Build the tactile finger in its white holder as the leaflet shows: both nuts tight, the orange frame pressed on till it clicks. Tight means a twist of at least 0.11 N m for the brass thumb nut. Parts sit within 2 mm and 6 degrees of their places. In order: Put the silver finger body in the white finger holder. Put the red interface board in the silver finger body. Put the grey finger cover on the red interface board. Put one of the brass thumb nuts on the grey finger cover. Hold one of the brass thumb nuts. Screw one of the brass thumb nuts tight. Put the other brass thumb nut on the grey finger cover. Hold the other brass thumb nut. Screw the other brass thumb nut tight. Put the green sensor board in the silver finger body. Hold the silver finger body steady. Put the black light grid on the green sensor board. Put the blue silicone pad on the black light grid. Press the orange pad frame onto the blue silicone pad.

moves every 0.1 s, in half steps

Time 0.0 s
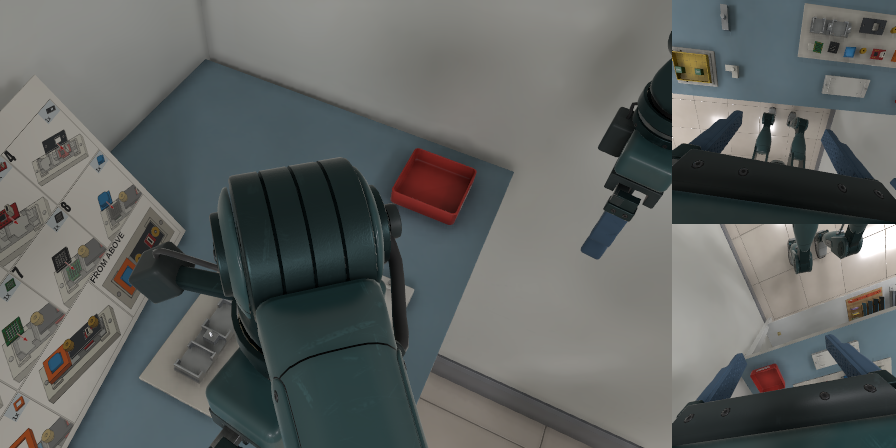C553 R579625347500600500445500417110e653571349 L497606286500600500555500583110e519564215

hold
B502500505
B506499518
B513499535
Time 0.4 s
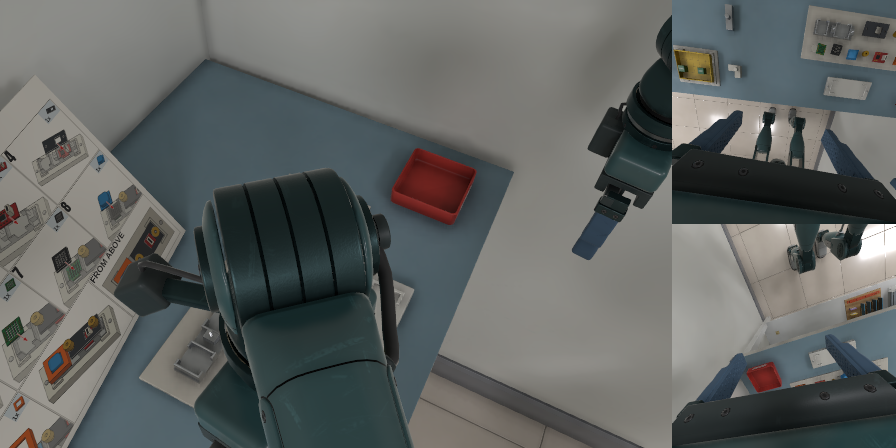C553 R576625347500600500446500416110e650571350 L495606284500600500554500584110e518564214

B519499550
B523499561
B525498567
B525498568
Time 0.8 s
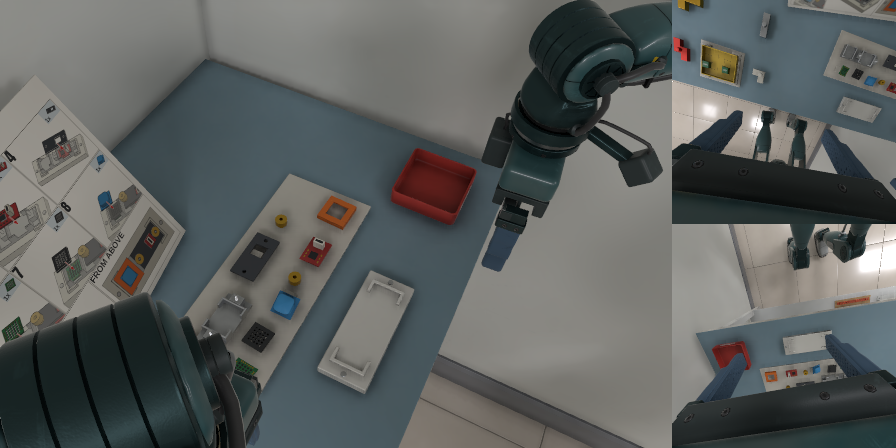C553 R546625343501600500464500407110e622571360 L479606266500600500536500593110e516564203

B523498563
B520499555
B515499540
B508500523
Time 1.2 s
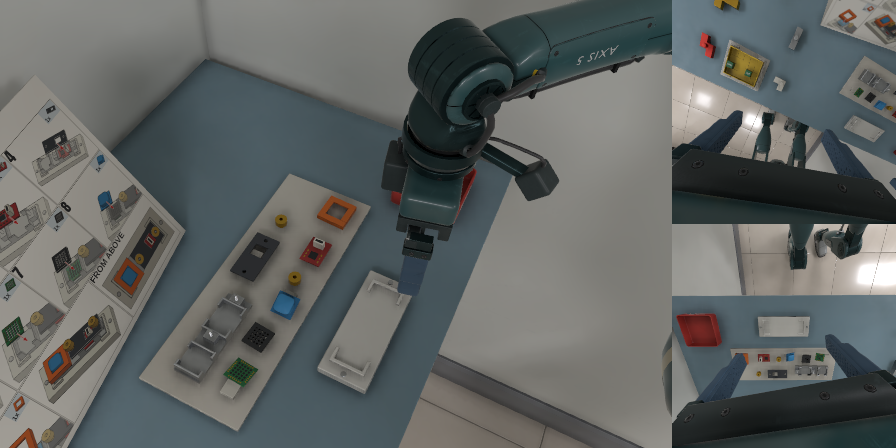C553 R524625337501600500478500403110e595571365 L469606251500600500522500597110e515564193

hold
hold
hold
hold
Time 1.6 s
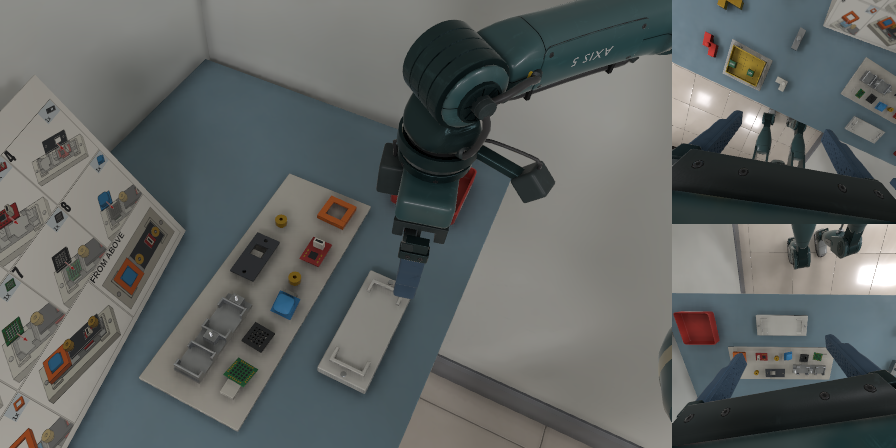C553 R524625337501600500478500402110e593571365 L469606250500600500522500598110e515564192

hold
hold
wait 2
R501500504500504500500
R503498513500510503500
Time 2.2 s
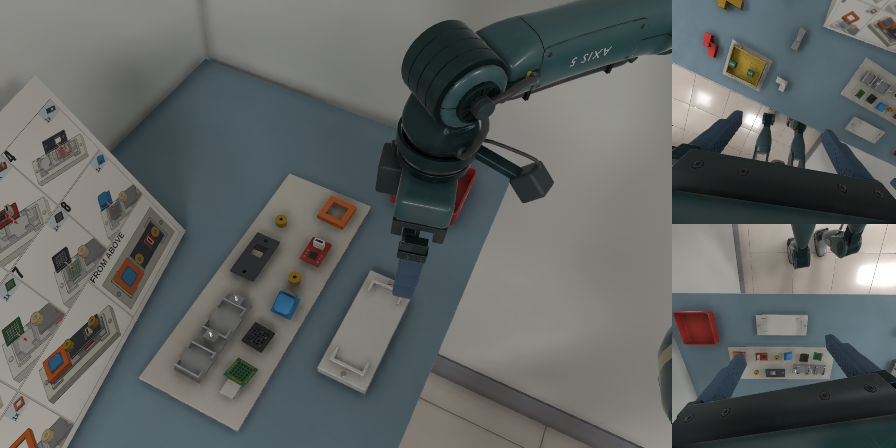C553 R524625337501600500478500402110e593571365 L469606250500600500522500598110e515564192

R505498526500516503500
R510498535498522504500
R512498544498530504500e530514509
R514500550497536505500e537516509
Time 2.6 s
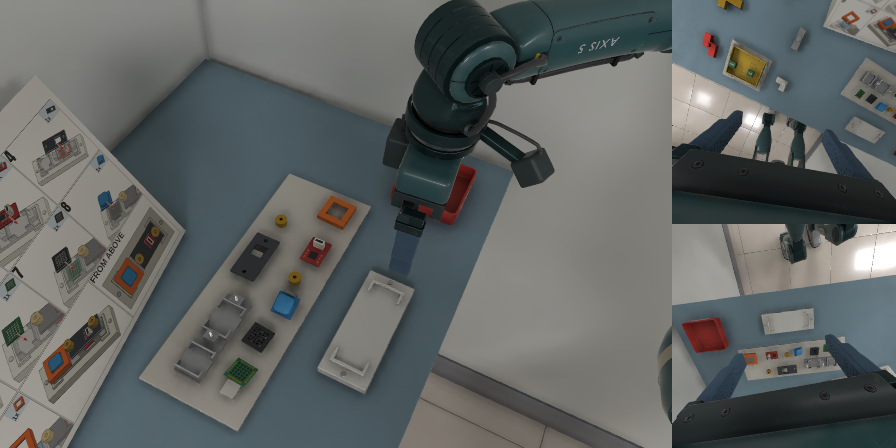C553 R526624344498600499462498407110e598574367 L469606250500600500522500598110e515564192

R517504558495542507500e543524512
R521508562492546506500e544534517
R522514564491548505500e544538517
R524522563488552504500e542548518
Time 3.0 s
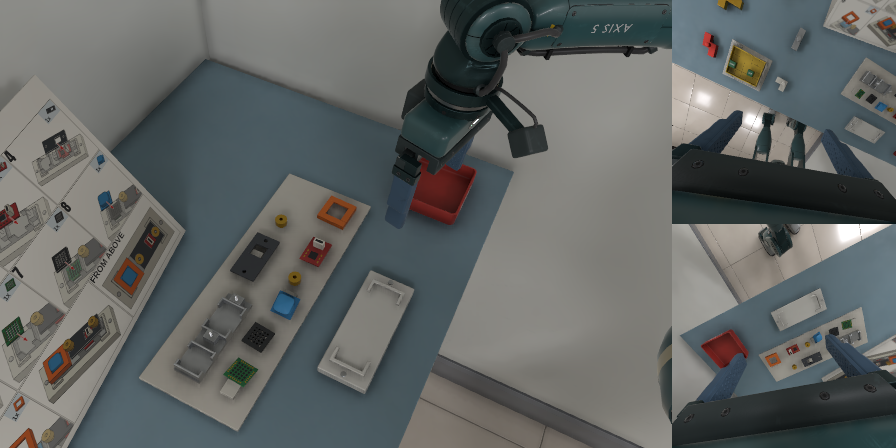C553 R530626356492600495435491425110e607581370 L469606250500600500522500598110e515564192

R524530560487554505500e540558519
R522538554484554502500e535564519
R517548545482554499500
R510554535480552498500
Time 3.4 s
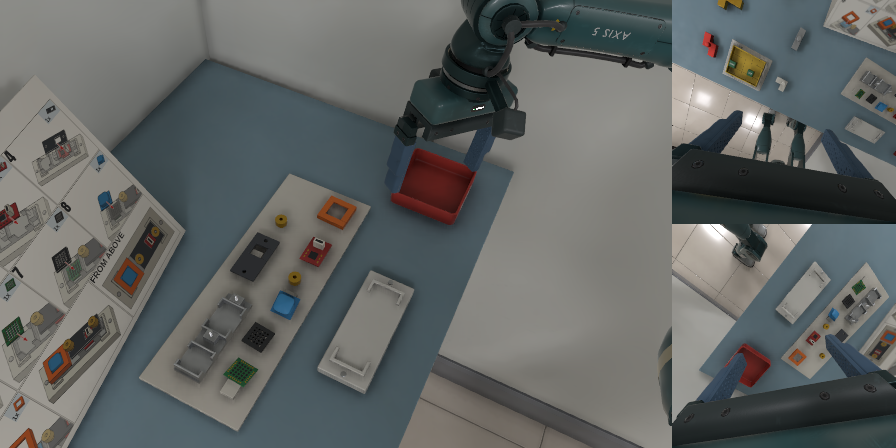C553 R534634367487598487411483458110e614595374 L469606250500600500522500598110e515564192

R501560524481550495500e502574516
R491564512479546493500e490578516
R482568499480542490500e480576516
R470566488481538489500e466572511
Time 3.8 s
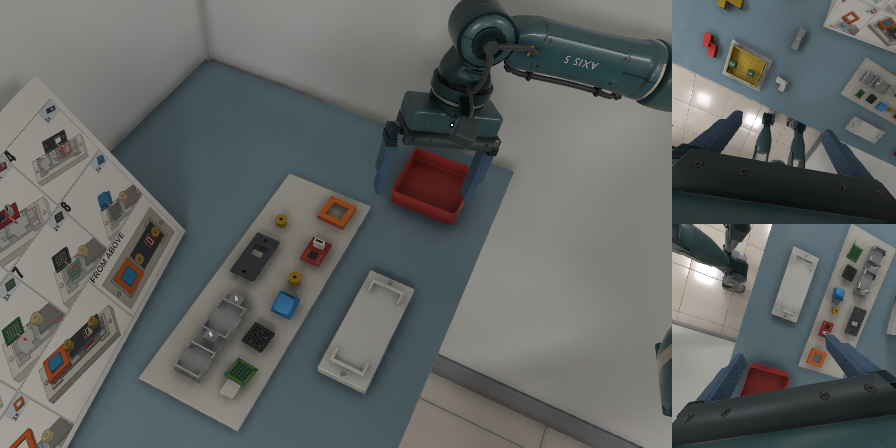C553 R532647370485596477402483493110e613610377 L469606250500600500522500598110e515564192

R460562475485534487500e453568509 Le502498499
R453556466486530485500e442556507
R447544458490526485500e434546503
R445540452495524484500e429536500
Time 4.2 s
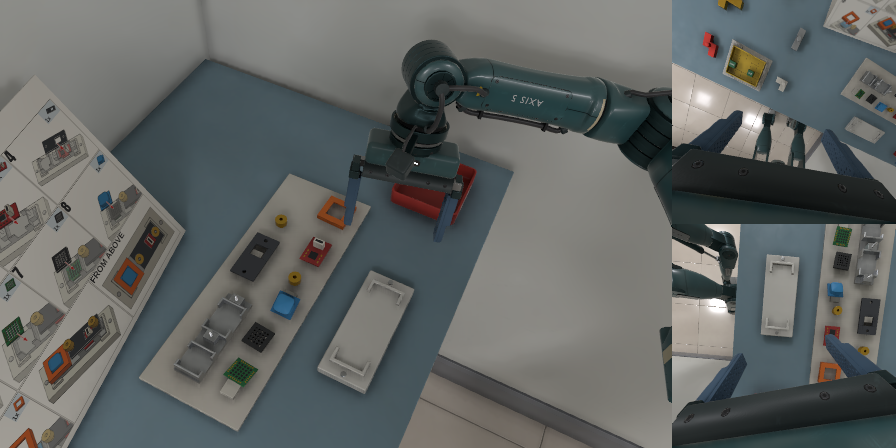C553 R522659363490595471401495516110e601623379 L469606250500600500522500598110e515564192

R443530453502520486500e426524497
R443522453507518487500e424512494
R446514453510516487500e427504491
R451506457511514489500e430496489
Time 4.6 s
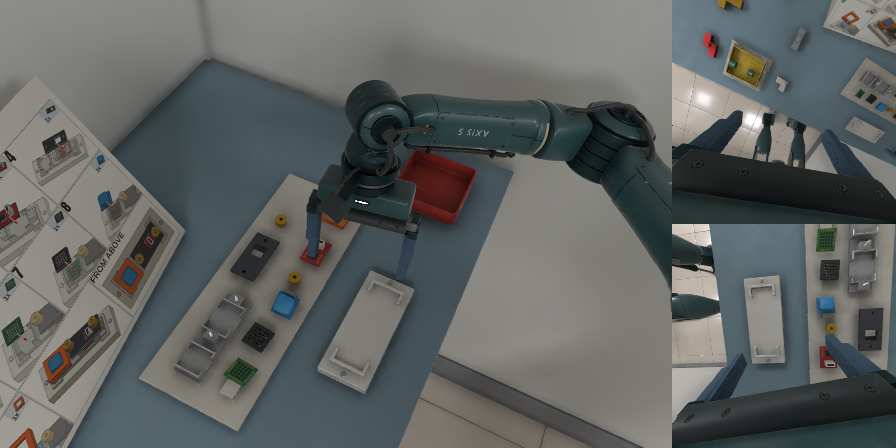C553 R510663353496597476405504530110e586626377 L469606250500600500522500598110e515564192

R454502460514512492500e437490488
R456498466516512495500e442482487
R461494472518512496500e446478486
R467490477518510496500e453480486
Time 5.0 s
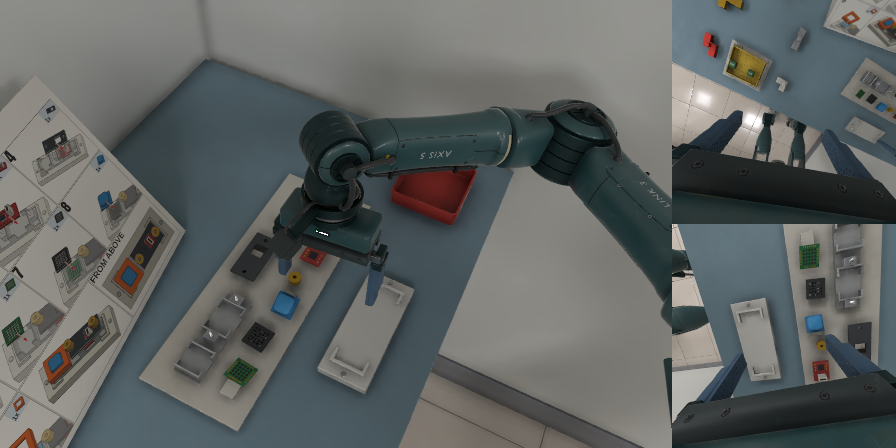C553 R501663345500599487408505539110e573623374 L469606250500600500522500598110e515564192

R474490483516508498500e462482487
R479490486514508499500e471480489
R483492491510506500500e478482492
R487494493507504499500e485486494
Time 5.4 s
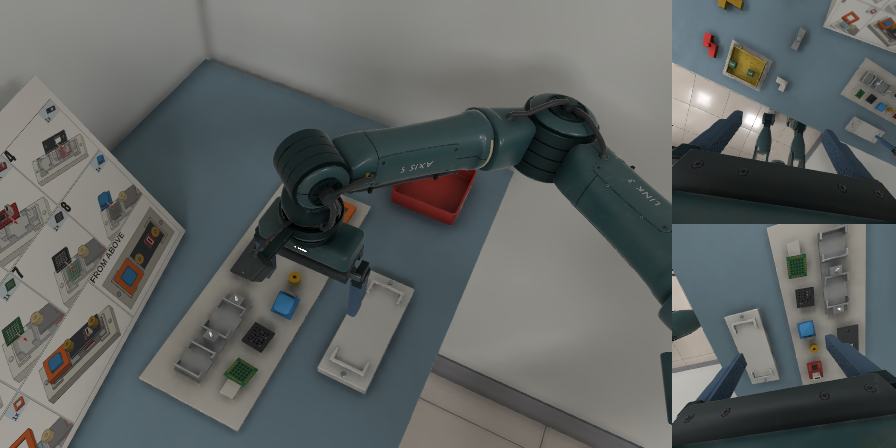C553 R496661342500600498410501544110e566619372 L469606250500600500522500598110e515563192

R492496496506502501500
hold
R500498500
hold
hold
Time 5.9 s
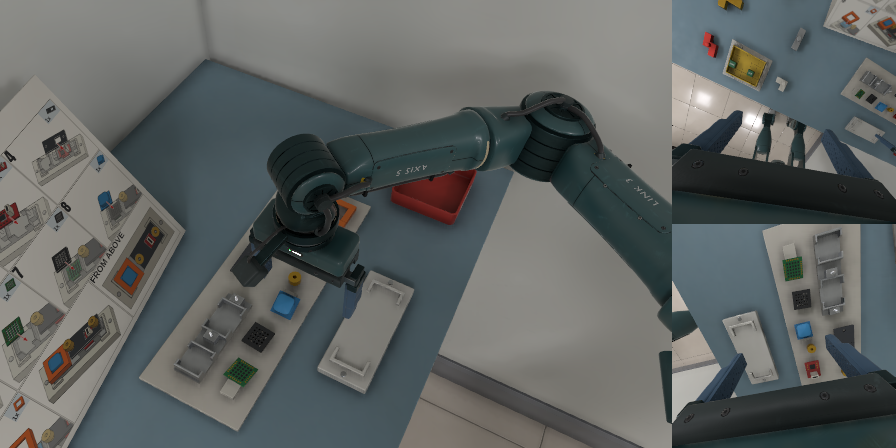C553 R495660342500600500411500545110e564618371 L469606250500600500522500598110e515564192

R481500495500500500460
R458500492500502500460
R432502487500500500460
R414502484500500500460
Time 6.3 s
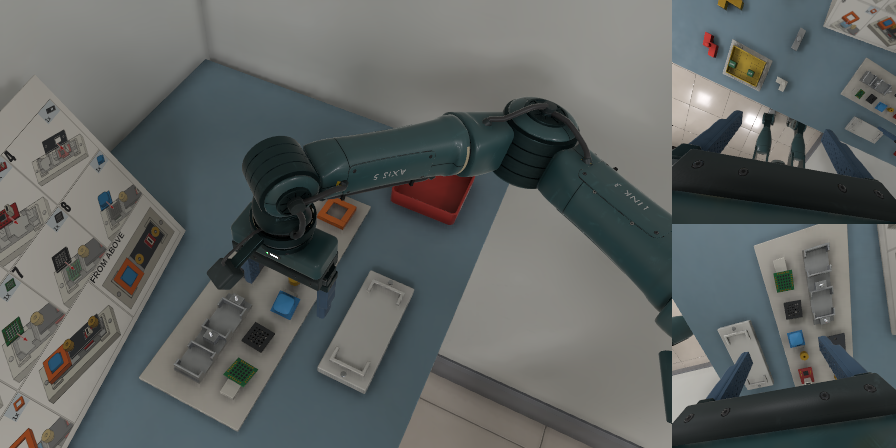C553 R487660340500600500411500545088e557618367 L469606250500600500522500598110e515564192

R407508481500500500465
R405516483
R421538486501500502500
R440558488
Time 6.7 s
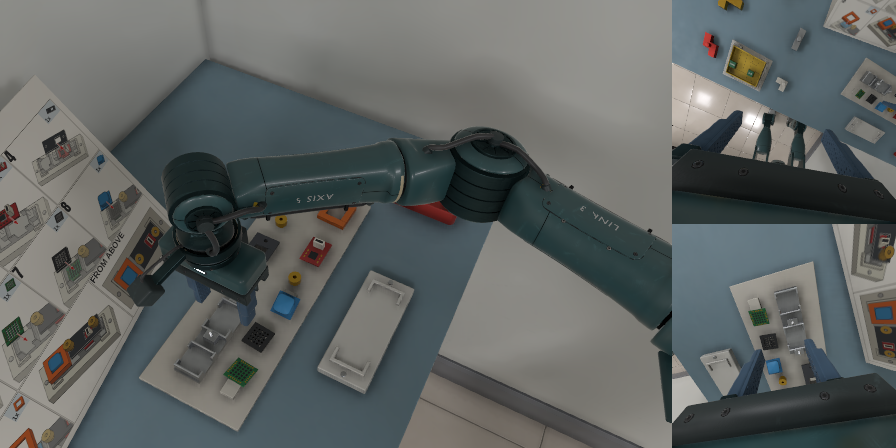C553 R469664336501600499411501546053e541618354 L469606250500600500522500598110e515564192

R467564493
R487554500
R498530501501500502500
hold
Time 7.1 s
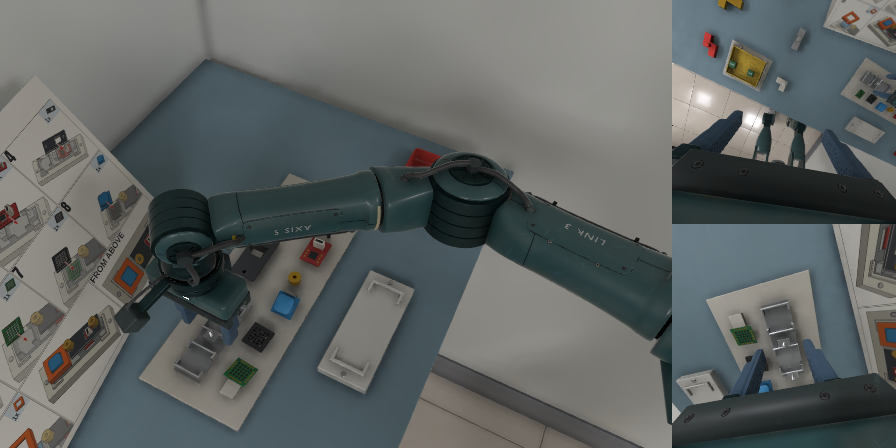C553 R465675335501600500411501546053e538623351 L469606250500600500522500598110e515564192

hold
R494514492
R490526487501498502500
R494532489
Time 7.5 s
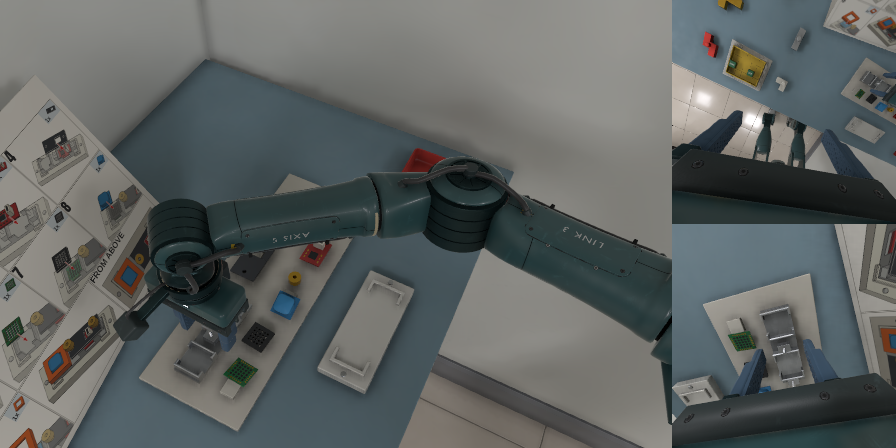C553 R463678333500600500411500545053e538624349 L469606250500600500522500598110e515564192

R498528497500498500500
R499522498
R500514500
R500508500
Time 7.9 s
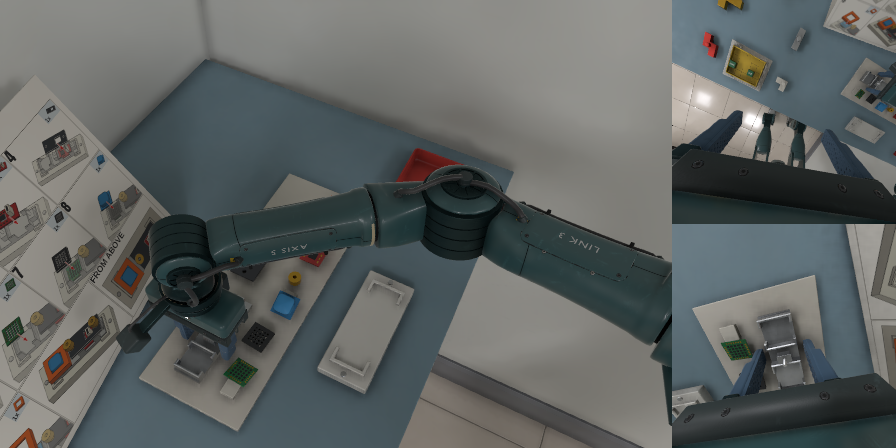C553 R463682333500600500410500544053e537626349 L469606250500600500522500598110e515564192

hold
hold
R500500500500500500460
R500500500500500500460
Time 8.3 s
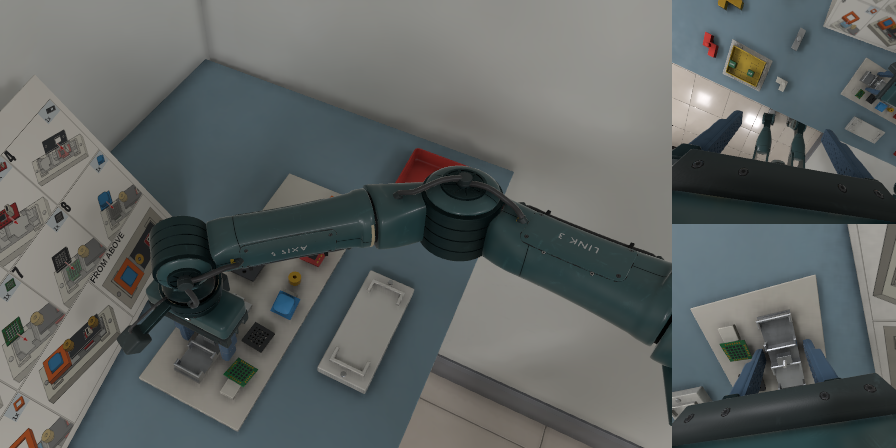C553 R463683333500600500410500544048e537626349 L469606250500600500522500598110e515564192

R500500500500500500460
R500500500500500500460
R500500500500500500490
R500500500500500500490
R500500500500500500490
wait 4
R500480500
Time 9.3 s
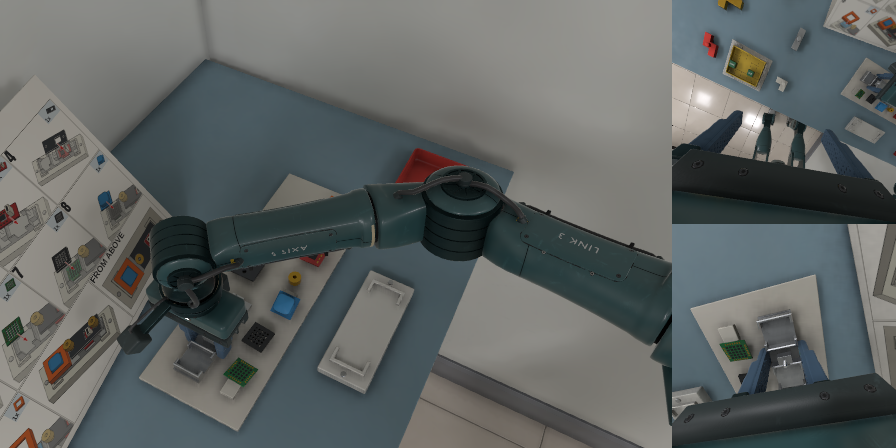C553 R463683333500600500410500544038e537626349 L469606250500600500522500598110e515564192

R504462499
R524456502
R548464503
R575478505
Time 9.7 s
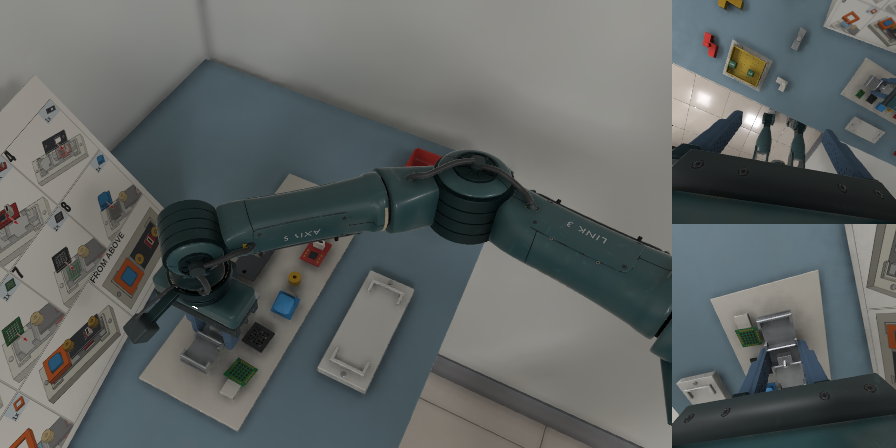C553 R468675333499600500410499544038e541623354 L469606250500600500522500598110e515564192

R593490506
R602500507
R602502507
R603506506
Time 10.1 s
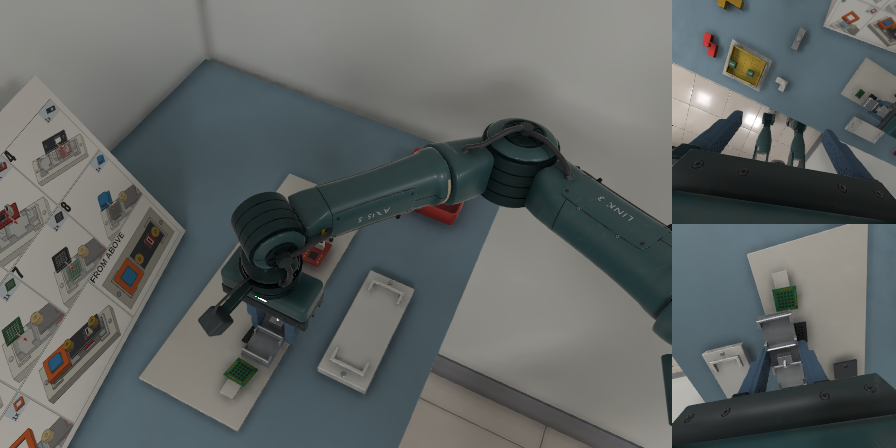C553 R488674335499600501410498544038e558624367 L469606250500600500522500598110e515564192

R603506506498500497500
R602506507
R595508507
R575514505
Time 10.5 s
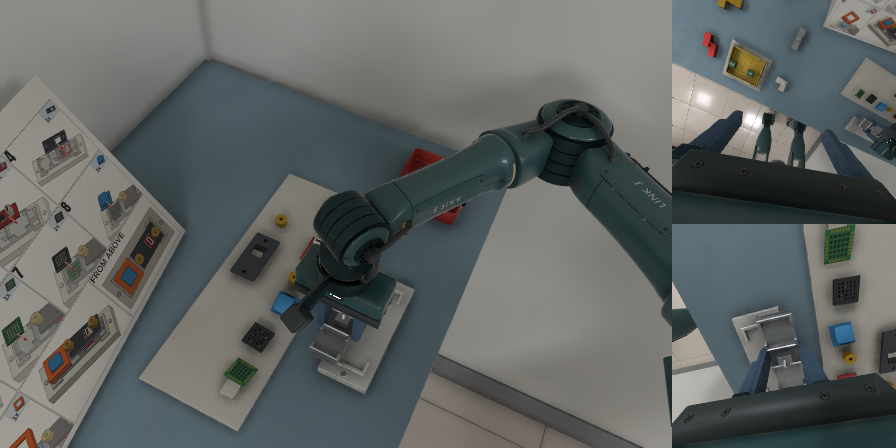C553 R509675337499600500410499544038e575623375 L469606250500600500522500598110e515564192

R550516502
R524512502
hold
hold
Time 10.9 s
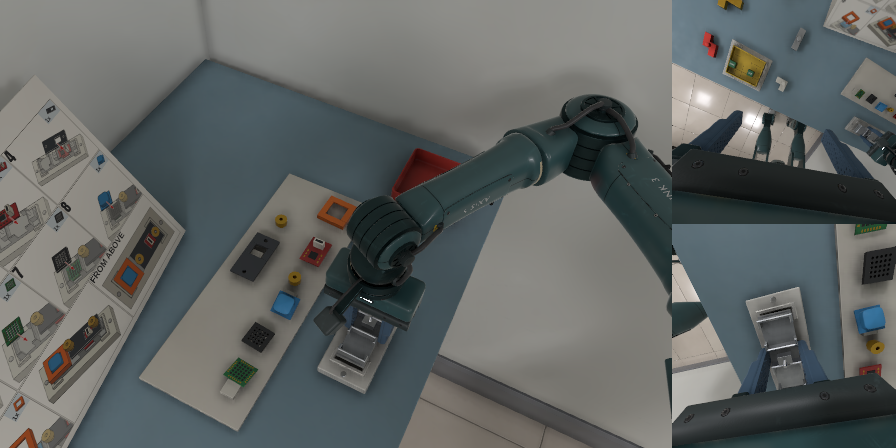C553 R516678338500600500410500544038e581623377 L469606250500600500522500598110e515564192

hold
R498500501502498499500
R497504502
R496508501500498500500
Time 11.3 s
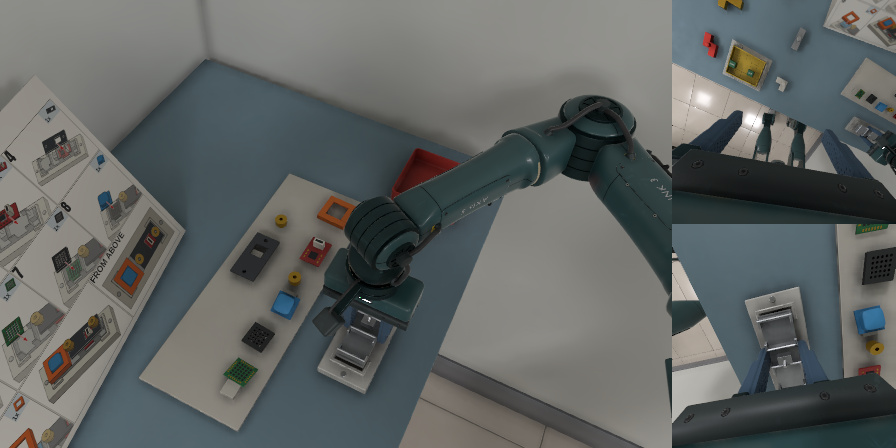C553 R515678338500600500410500544038e580624377 L469606250500600500522500598110e515564192

R497512500
R500510500
R501508502
R500506500
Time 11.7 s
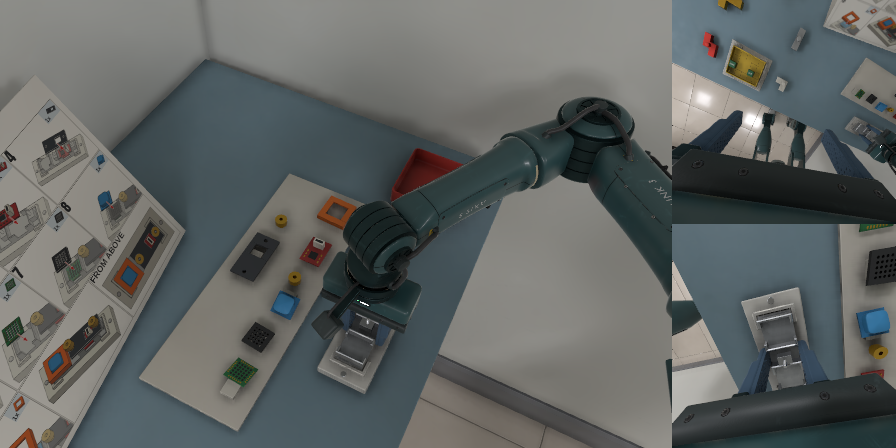C553 R515680338500600500410500543038e581624377 L469606250500600500522500598110e515564192

hold
hold
R500502500500500500510
hold
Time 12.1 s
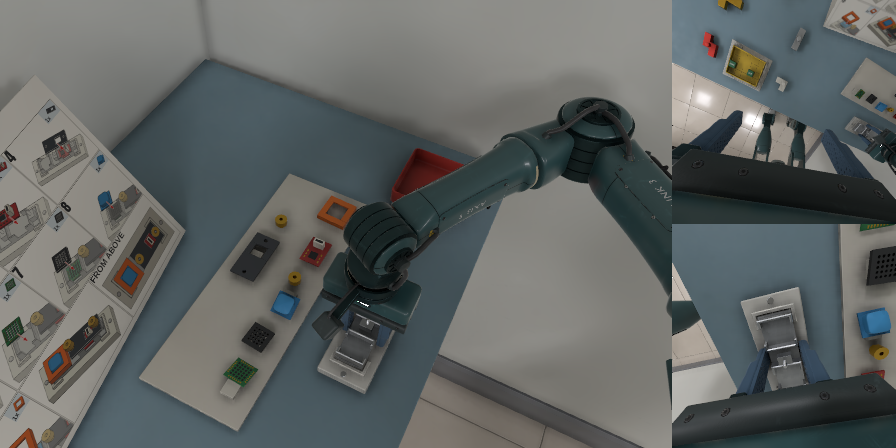C553 R515681338500600500410500543046e581624377 L469606250500600500522500598110e515564192

hold
hold
R502496499
R502474499
R498452504
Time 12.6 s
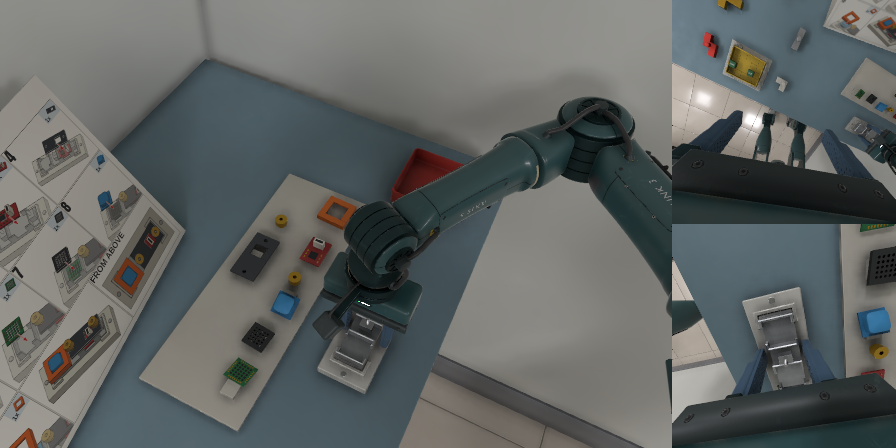C553 R515679338500600500410500543048e581624377 L469606250500600500522500598110e515564192

R484450528
R472464555500500500496
R460482579500502500500e492488499
R453498593e485492497
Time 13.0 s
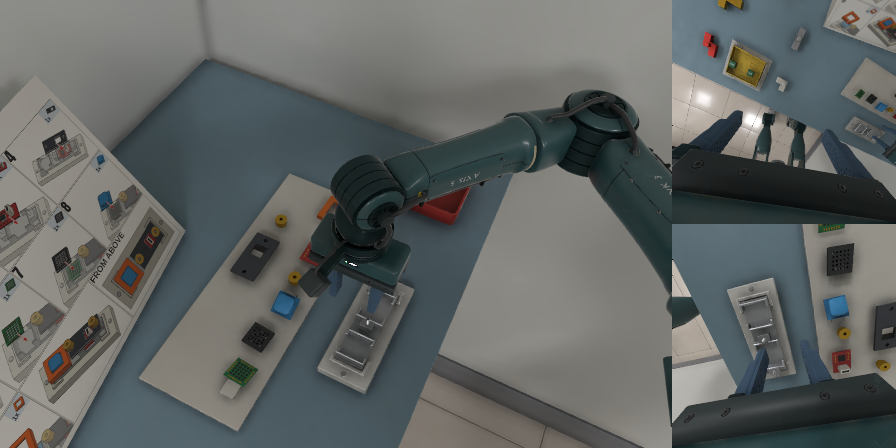C553 R510671348500600500410500543044e580621377 L469606250500600500522500598110e515564192

R450508598e478500494
R451514597e474504493
R464518577e477506493
R474520551e482506494
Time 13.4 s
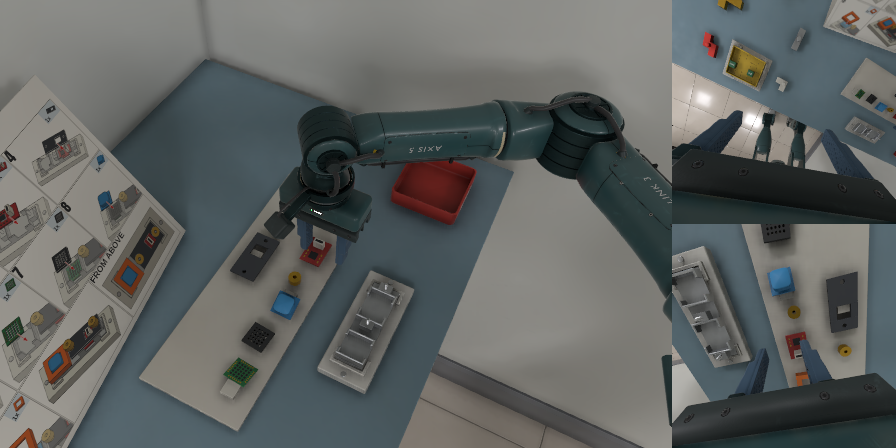C553 R500673367501600499410501544044e575622375 L469606250500600500522500598110e515564192

R487514525e490500497
R495506509e497498500
R500500503503502500500e500500500
hold
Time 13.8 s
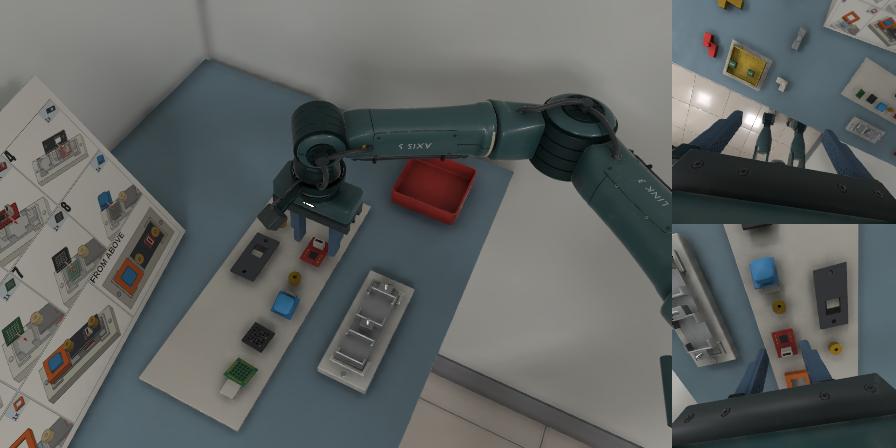C553 R498675370500600500410500544044e574622375 L469606250500600500522500598110e515564192

hold
R498512501498498501500
R498520501
R500524503
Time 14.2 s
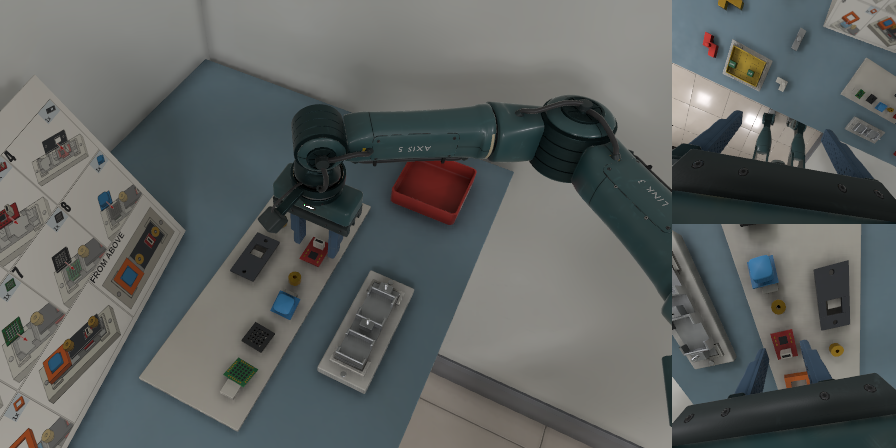C553 R498677370500600500410500544044e574623375 L469606250500600500522500598110e515564192

R500524500
R500518500
R500510500
hold
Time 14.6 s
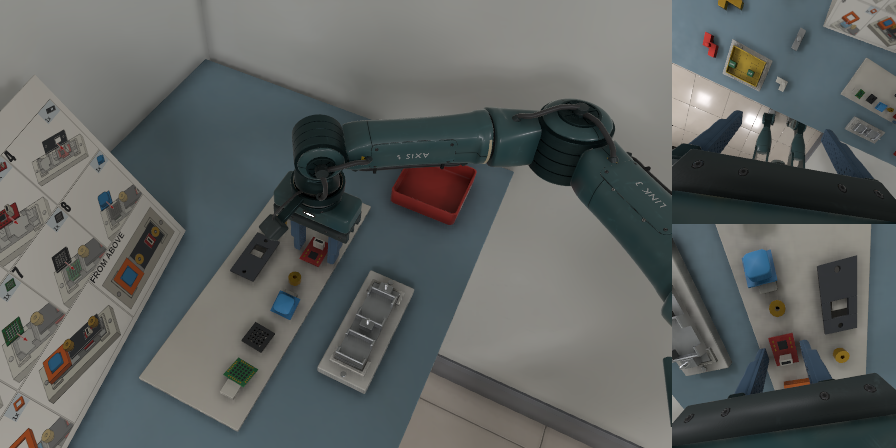C553 R498681370500600500410500544044e574624375 L469606250500600500522500598110e515564192

R500502500
R500500500500500500482
hold
R500500500
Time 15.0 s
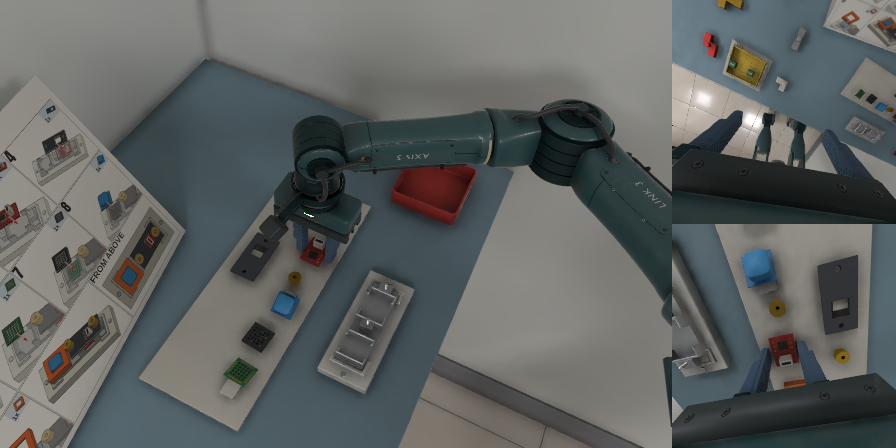C553 R498681370500600500410500544032e574624375 L469606250500600500522500598110e515564192

hold
hold
R500500500500500500494
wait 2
R500482500
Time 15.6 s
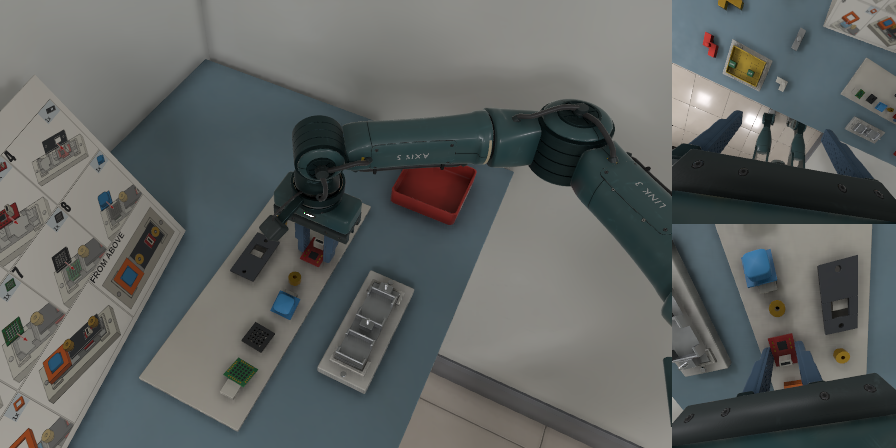C553 R498681370500600500410500544031e574624375 L469606250500600500522500598110e515564192

R502462496
R518458478
R538464455
R555472434
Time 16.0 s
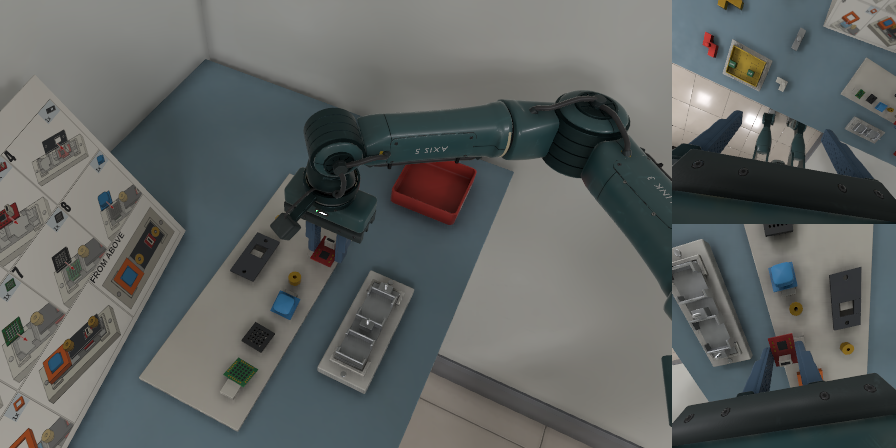C553 R502673366500600500410499544031e577621376 L469606250500600500522500598110e515564192

R565480424
R568490419
R566500423
R548518445498498497500
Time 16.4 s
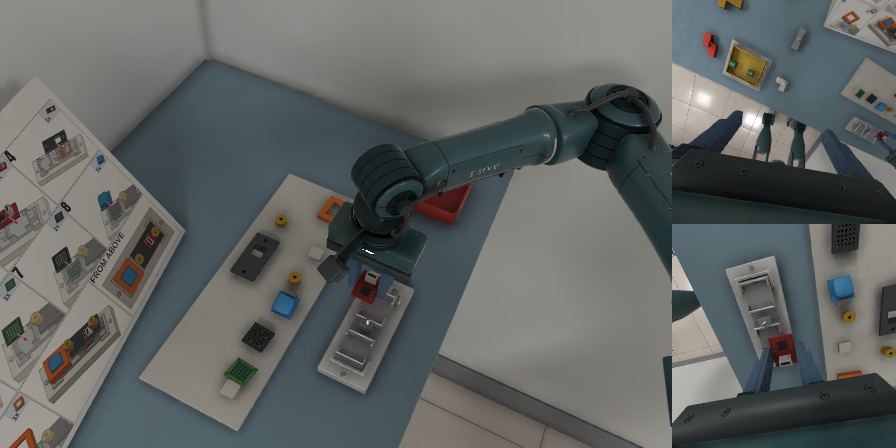C553 R516671350499600501410499543031e587620378 L469606250500600500522500598110e515564192

R526532472
R509528488499500498500
hold
hold
R500500500
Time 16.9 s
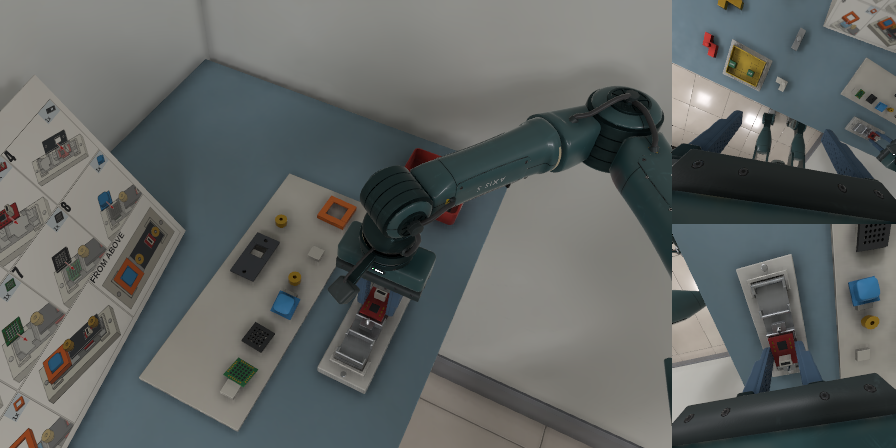C553 R519675346500600500410500543031e588621378 L469606250500600500522500598110e515564192

hold
R500504503
R500508503
R501512502
R500512500
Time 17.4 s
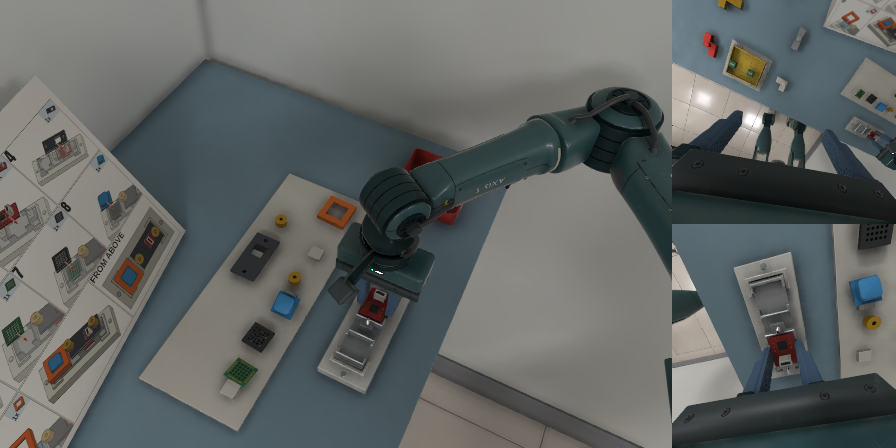C553 R519677347500600500410500543031e588622378 L469606250500600500522500598110e515564192

R500512500
R500512500
R500508500
R500506500
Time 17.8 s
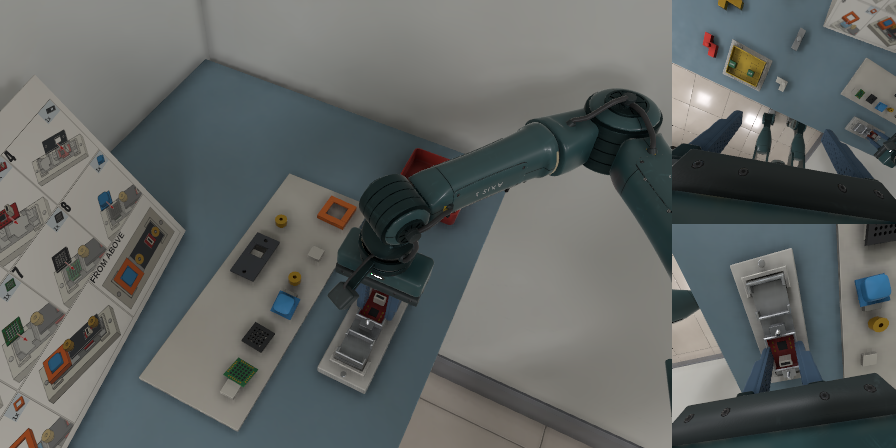C553 R519679347500600500410500543031e588622378 L469606250500600500522500598110e515564192

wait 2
R500502500
hold
R500502500500500500510
R500502500500500500509
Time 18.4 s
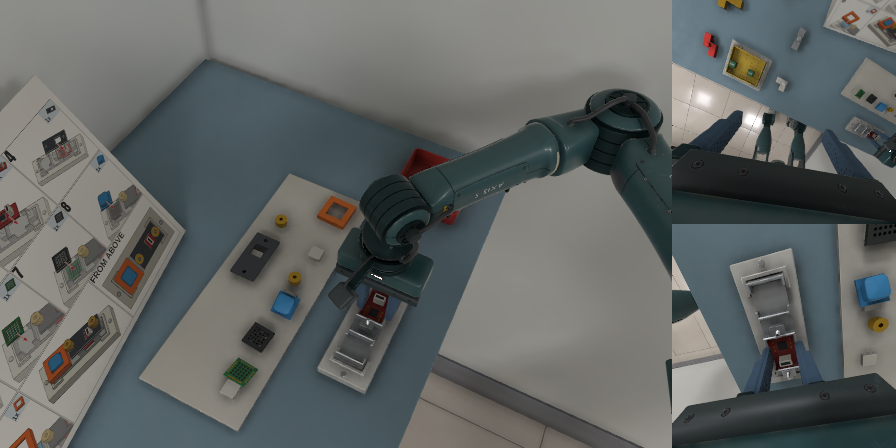C553 R519679347500600500410500543032e588622378 L469606250500600500522500598110e515564192

hold
hold
R498498501
R500476500
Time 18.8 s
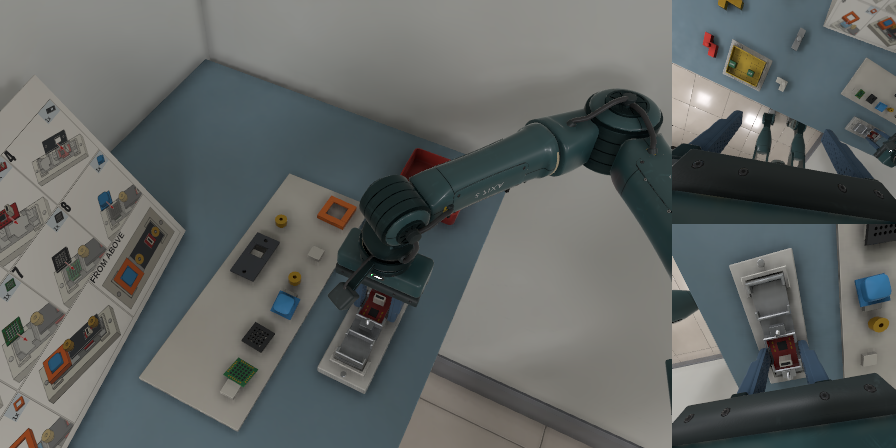C553 R519679347500600500410500543040e588622378 L469606250500600500522500598110e515564192

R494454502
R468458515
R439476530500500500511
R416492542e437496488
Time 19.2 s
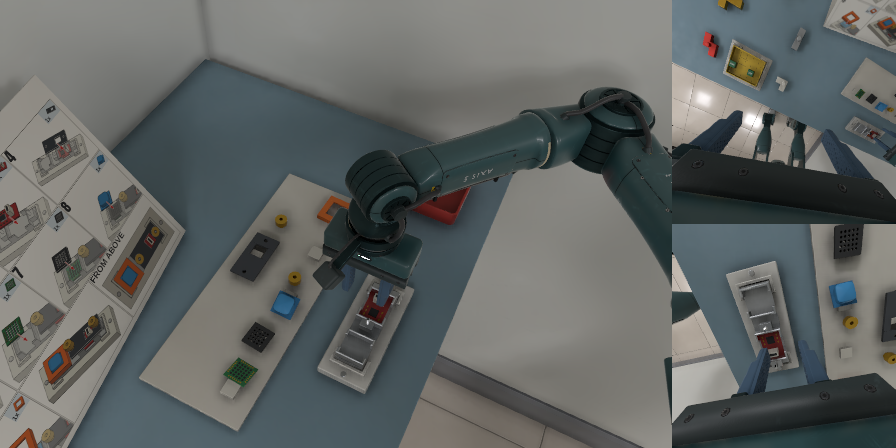C553 R515672349500600500410500543040e583622377 L469606250500600500522500598110e515564192

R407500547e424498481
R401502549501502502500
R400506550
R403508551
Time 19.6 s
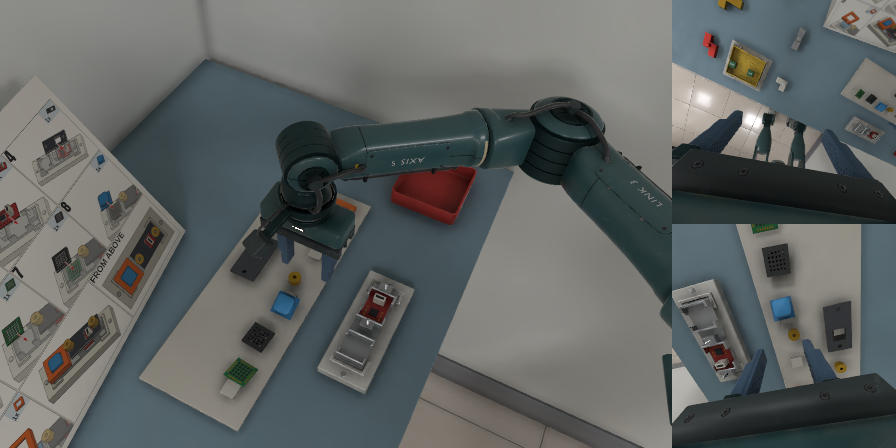C553 R492672359500600499410501544051e567622372 L469606250500600500522500598110e515563192

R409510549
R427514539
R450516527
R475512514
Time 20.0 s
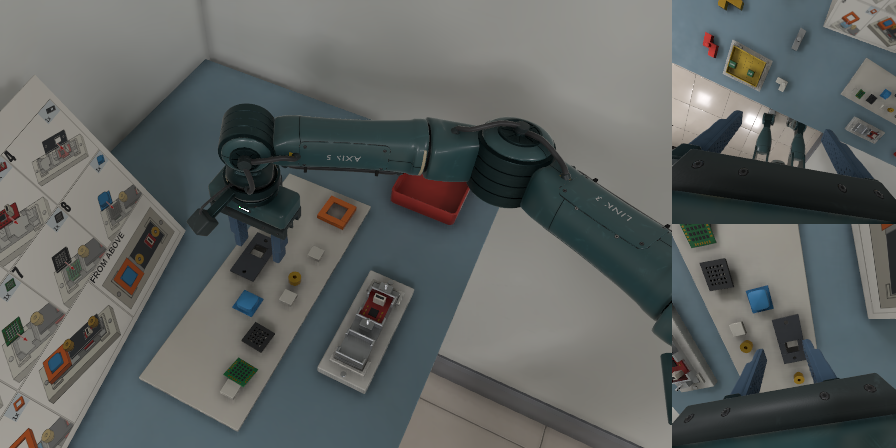C553 R477675367501600499410501544051e552622364 L469606250500600500522500598110e515563192

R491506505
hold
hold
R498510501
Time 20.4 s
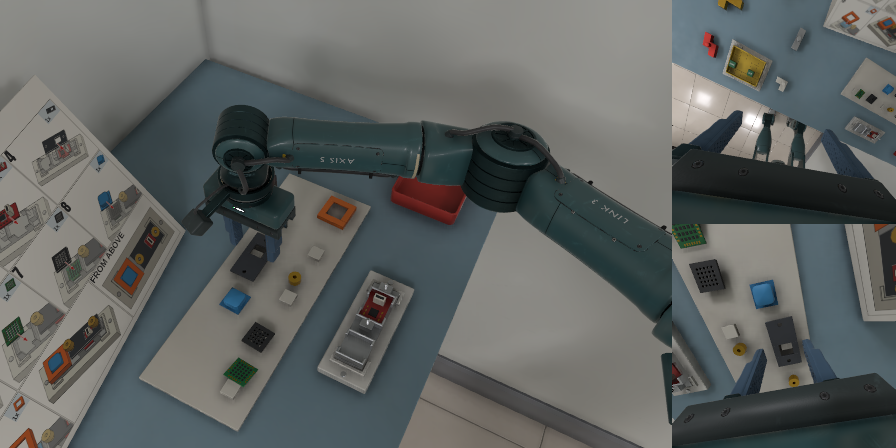C553 R476675367500600499410500544051e551622363 L469606250500600500522500598110e515563192

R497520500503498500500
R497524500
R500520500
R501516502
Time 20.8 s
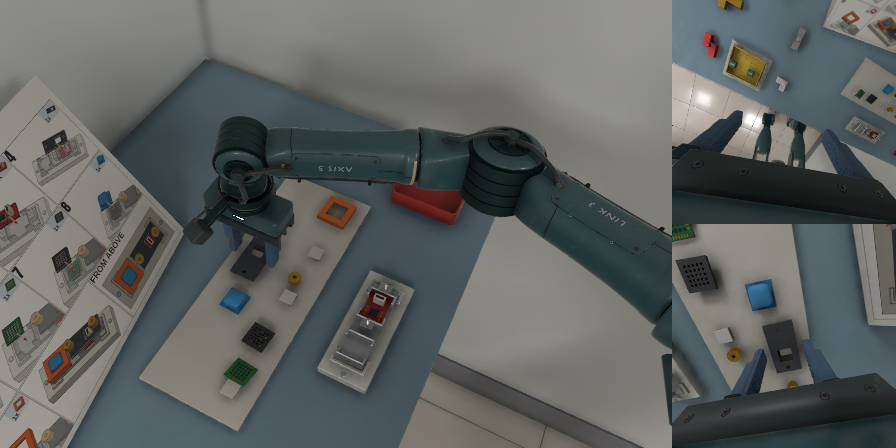C553 R475680367500600501410499543051e551624363 L469606250500600500522500598110e515563192

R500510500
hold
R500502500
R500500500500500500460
